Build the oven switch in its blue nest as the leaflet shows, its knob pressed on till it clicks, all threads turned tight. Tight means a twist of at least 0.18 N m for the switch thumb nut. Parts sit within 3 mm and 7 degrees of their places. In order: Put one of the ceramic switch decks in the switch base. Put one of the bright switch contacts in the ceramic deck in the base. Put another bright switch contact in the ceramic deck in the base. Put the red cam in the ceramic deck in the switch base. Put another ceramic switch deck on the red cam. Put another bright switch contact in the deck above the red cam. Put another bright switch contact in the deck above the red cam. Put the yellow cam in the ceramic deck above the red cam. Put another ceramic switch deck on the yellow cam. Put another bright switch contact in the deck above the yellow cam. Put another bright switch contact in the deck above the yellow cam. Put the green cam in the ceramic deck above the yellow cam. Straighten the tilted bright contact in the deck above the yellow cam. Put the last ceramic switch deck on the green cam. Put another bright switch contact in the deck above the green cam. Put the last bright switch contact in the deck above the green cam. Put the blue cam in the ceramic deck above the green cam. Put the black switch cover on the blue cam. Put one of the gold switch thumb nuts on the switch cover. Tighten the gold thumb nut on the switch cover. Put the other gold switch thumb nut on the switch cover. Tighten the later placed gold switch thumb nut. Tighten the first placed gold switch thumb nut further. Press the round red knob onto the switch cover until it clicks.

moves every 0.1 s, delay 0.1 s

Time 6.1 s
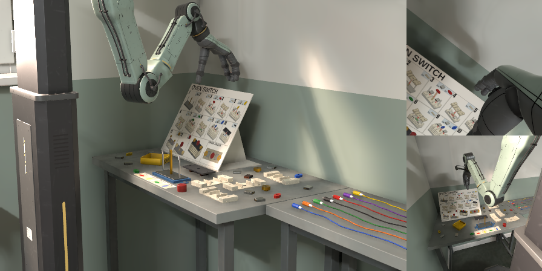C510 R508551831500600500584500555115t519487648i527625649m505626650r484626645e449551758

hold
R500503488
R500508471
R500512454
R500514443
R500516438
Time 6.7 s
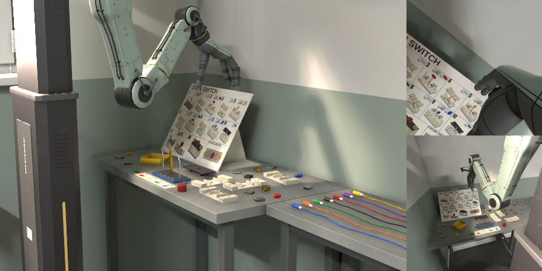C510 R509555816500600500583500555115t519487648i527625649m505626650r484626645e445554749

R500517438
R500517441
R500516443
R500515446
R501514449
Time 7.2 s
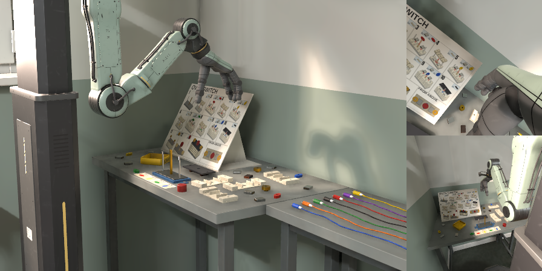C510 R509564783500600501583500555115t519487648i527625649m505626650r484626645e428558729

R501513452
R500512455
R500512457
R500512458
R500512458
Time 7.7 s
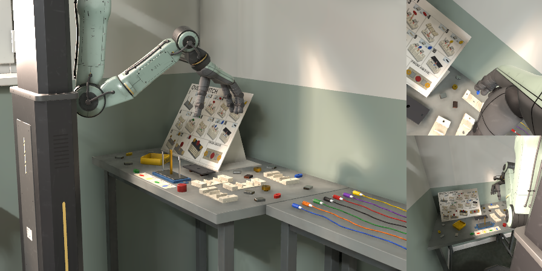C510 R509571758500600501583500555115t519487648i527625649m505626650r484626645e414557727

R501512458
R501512457
R500512457
R500512456
R501511456
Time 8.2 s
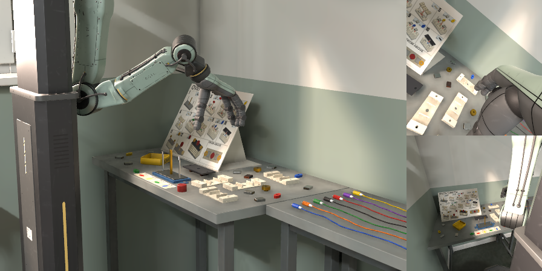C510 R509577734500600501583499555115t519487648i527625649m505626650r484626645e411556733

R501511459
R500509468
R500504484
R500501496
hold
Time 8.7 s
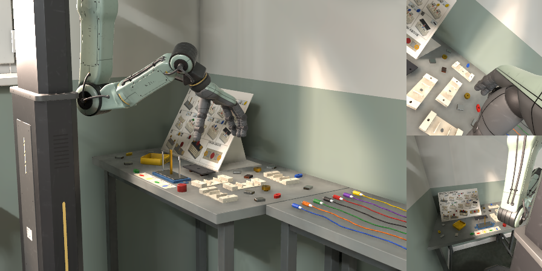C510 R510581718500600501583499555115t519487648i527625649m505626650r484626645e417557735

hold
hold
R501500499
B500500502
B500500503
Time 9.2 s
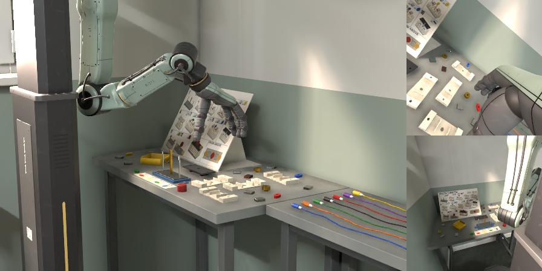C510 R510582718500600500584500555115t519487648i527625649m505626650r484626645e417557735

B500500504
R500500498500501500500 B500500505
R500500497 B500500507
R500500497500501500500 B500500507
R500500496500501500500 B500500508
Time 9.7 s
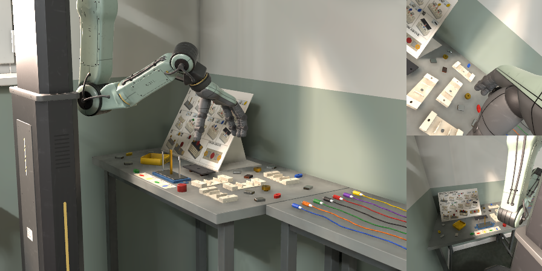C510 R510582719500600500583500556115t519487648i527625649m505626650r484626645e417557735

R500500495500502500500 B500500509
R500500494 B500500510
R500500494500502500500 B500500511
R500499493500502500500 B500500512
R500500493500502500500 B500500512
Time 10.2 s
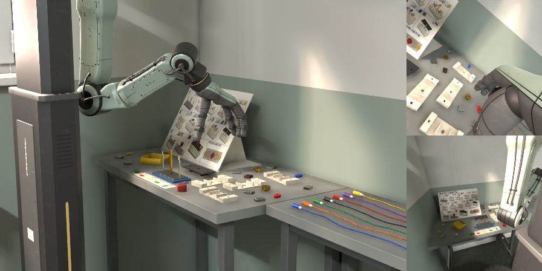C510 R510582720500600500583500556115t519487648i527625649m505626650r484626645e417557735

R500500492499502500500 B500500513
R500500491499503500500 B500500514
R500500491500503500500 B500500515
R500500491500503500500 B500500516
R500500490500503500500 B500500517
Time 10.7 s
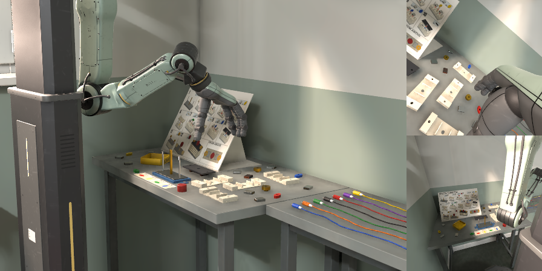C510 R510582720500600500583500556115t519487648i527625649m505626650r484626645e417557736

R500500489500503500500 B500500517
R500500488500503500500 B500500518
R500500488500503500500 B500500519
R499500488499504500500 B500500520
R499500487499504500500 B500500520
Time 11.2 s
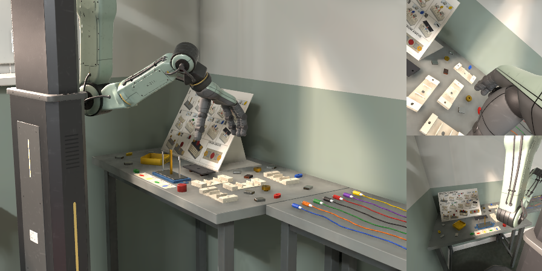C510 R510582721500600501582500557115t519487648i527625649m505626650r484626645e418557736

R500500487500504500500 B500500521
R500500486500504500500 B500500521
R500500485500504500500 B500500522
R500500485500504500500 B500500522
R501500485499504500500 B500500523
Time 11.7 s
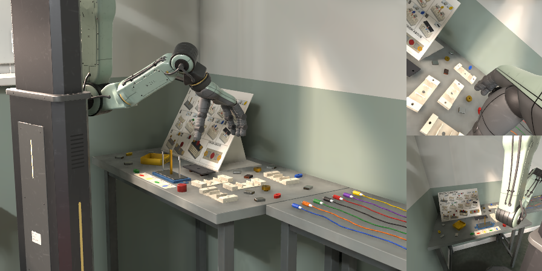C510 R510582721500600501582499557115t519487648i527625649m505626650r484626645e417557737

R500500485499505501500 B500500523
R500500485500505501500 B500500523
R500500484500505500500 B500500523
R500499484499504500500 B500500524
R500499484499504500500 B500500525
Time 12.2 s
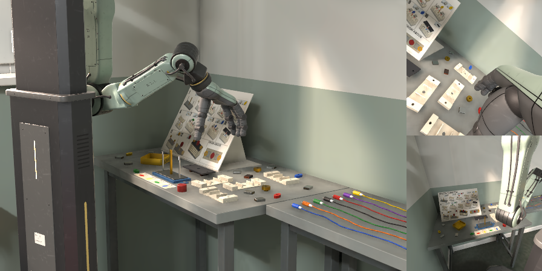C510 R510582721500600500582500557115t519487648i527625649m505626650r484626645e418558737

R500500484500505500500 B500500525
R500500483500505500500 B500500525
R500500482500505500500 B500500525
R501500483499505500500 B500500525
R501500483499505500500 B500500525
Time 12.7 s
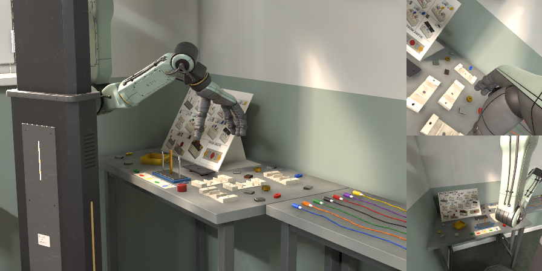C510 R510582722500600501582500558115t519487648i527625649m505626650r484626645e418558737

R500500483500505500500 B500500525
R499500483500505500500 B500500525
R500500483499505500500 B500500524
R500500482499505500500 B500500524
R500500483500505500500 B500500525
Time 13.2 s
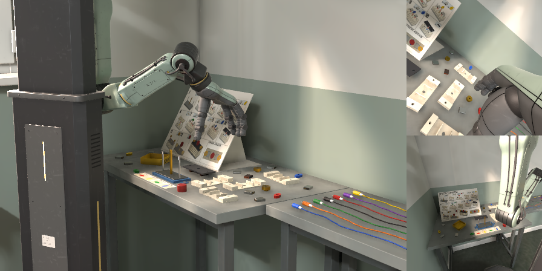C510 R510582721500600500582500558115t519487648i527625649m505626650r484626645e418558737

R500500483500505500500 B500500525
R500500483500505500500 B500500524
R500500483499505500500 B500500523
R500500483499505500500 B500500523
R500500484500505500500 B500500523
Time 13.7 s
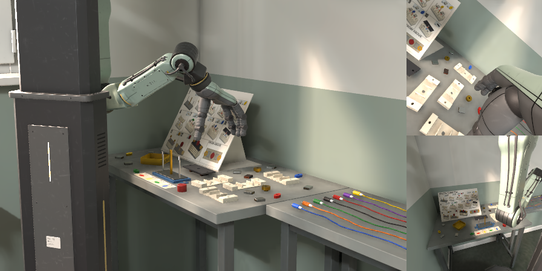C510 R510582721500600500582500557115t519487648i527625649m505626650r484626645e418558737

R500500484500505500500 B500500523
R500500485499505500500 B500500523
R500500485499504500500 B500500522
R500499485500504501500 B500500521
R500499484500505501500 B500500520
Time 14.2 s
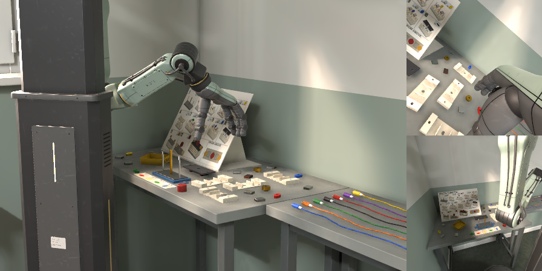C510 R510582721500600500582500557115t519487648i527625649m505626650r484626645e418558737

R500500485500505500500 B500500520
R500500486500504500500 B500500519
R500500487499504500500 B500500519
R500500486499504500500 B500500518
R499500487500503500500 B500500517
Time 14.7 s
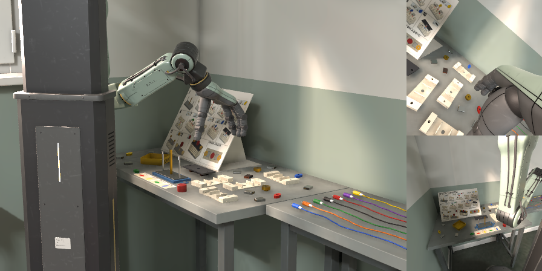C510 R510581720500600500583500556115t519487648i527625649m505626650r484626645e418558736

R500500488500503500500 B500500516
R500500488500504500500 B500500516
R500500488500504500500 B500500515
R500500489500503500500 B500500514
R500500490499503500500 B500500513
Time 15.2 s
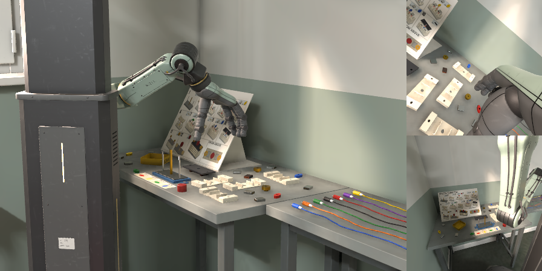C510 R510582719500600501583500556115t519487648i527625649m505626650r484626645e418558736

R500500490499503500500 B500500513
R500500491500502500500 B500500512
R500499492500502500500 B500500511
R500500492500503500500 B500500509
R500500492 B500500508
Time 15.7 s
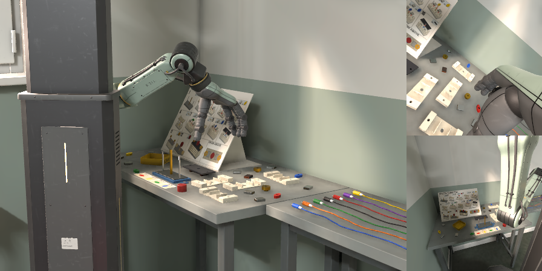C510 R510581719500600500583500555115t519487648i527625649m505626650r484626645e418558735

R499500493500502500500 B500500508
R499500494 B500500507
R500500495500502500500 B500500506
R500500496 B500500504
R500500496500501500500 B500500504
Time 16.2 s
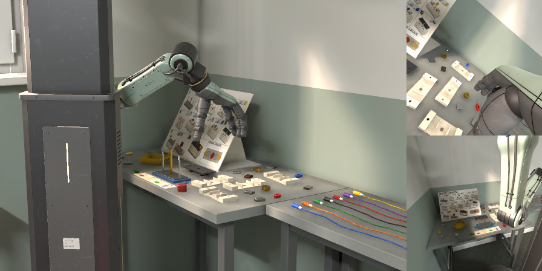C510 R510581718500600500584500554115t519487648i527625649m505626650r484626645e418558735

R500500497
R500500498499501500500 B500500502
R500500501
R500500505500499500500
R500500505 B498500500
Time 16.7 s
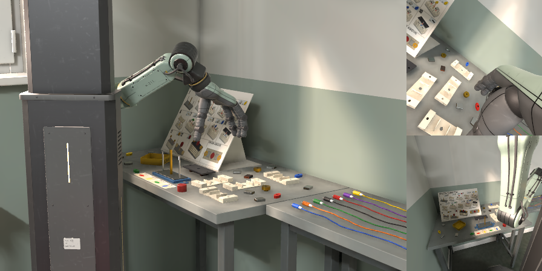C510 R510582718500600500584500554115t519487648i527625649m505626650r484626645e418558735

R500500504 B497500499
R500500504 B496500499
R500500505 B495500500
R500500506 B493500500
R501499507 B492500500
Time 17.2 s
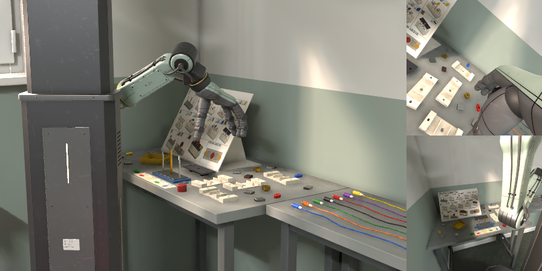C510 R510582719500600500584500555115t519487648i527625649m505626650r484626645e417558734

R501499508 B491500500
R501500509 B490500500
R500500511 B489500500
R500500512 B489500500
R500500512 B488500500
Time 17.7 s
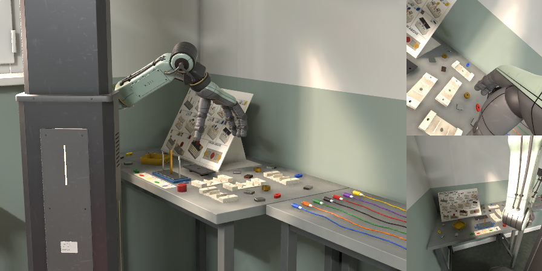C510 R510581719500600500584500555115t519487648i527625649m505626650r484626645e415558730

R501500513 B487500500
R501500513 B486500500
R501500514 B485500500
R501500515 B484500500
R501500516 B484500500
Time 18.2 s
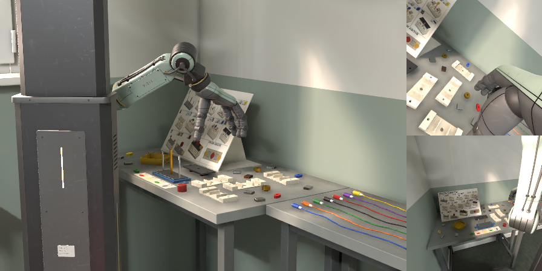C510 R510582719500600500584500555115t519487648i527625649m505626650r484626645e412558724

R501500516 B484500500
R501500516 B484500500
R501500516 B484500500
R501500516 B483500500
R501500516 B483500500
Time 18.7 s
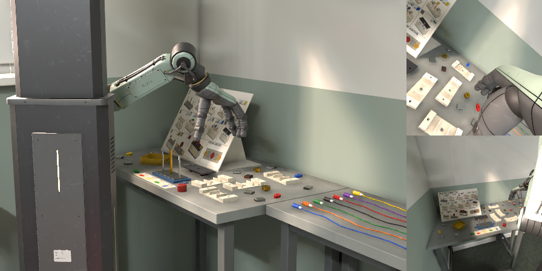C510 R510582718500600500584500555115t519487648i527625649m505626650r484626645e410558715

R501499516 B483500500
R501499516 B483500500
R501500517 B483500500
R501500516 B484500499
R501500515 B485500499
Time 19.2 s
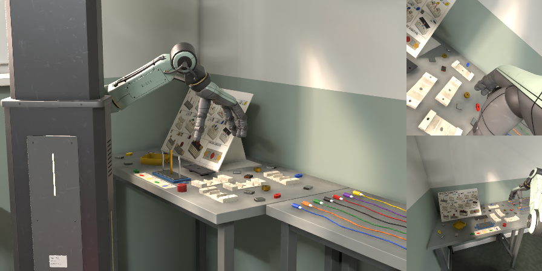C510 R510582718500600500584500555115t519487648i527625649m505626650r484626645e409558706

R501500515 B485500500
R501500515 B485500500
R500500514 B486500500
R500499513 B487500500
R501500512 B487500500
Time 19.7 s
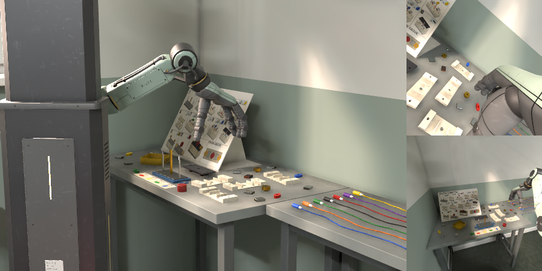C510 R510582718500600500584500555115t519487648i527625649m505626650r484626645e408558697

R501500511 B488500500
R501500511 B489500500
R501499510 B491500500
R500500509 B492500500
R500500507 B492500500
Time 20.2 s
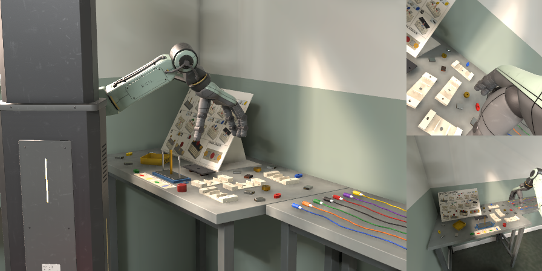C510 R510581718500600500584500555115t519487648i527625649m505626650r484626645e408558691

R500500506 B493500500
R501500505 B495500500
R500500504 B496500500
R500500504 B497500500
hold
